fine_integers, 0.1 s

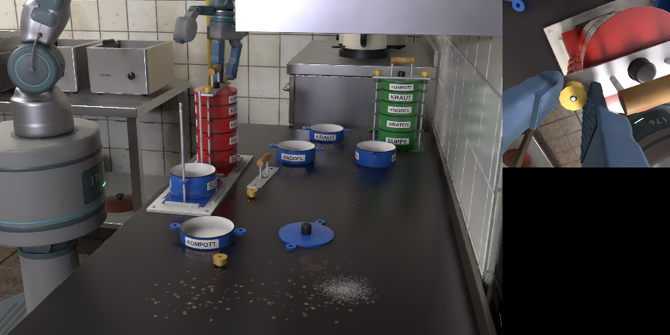R 487 116 238, -5 -5 -100, -66 -75 7, 24. Base. Camera 770 -1426 505, -12 94 -32, 99 13 0
48665,11636,23840,28734,-10867,-437,2403,0,0,0

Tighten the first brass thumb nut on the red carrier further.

48301,12125,23816,25279,-17589,-679,1426,-1,21,1
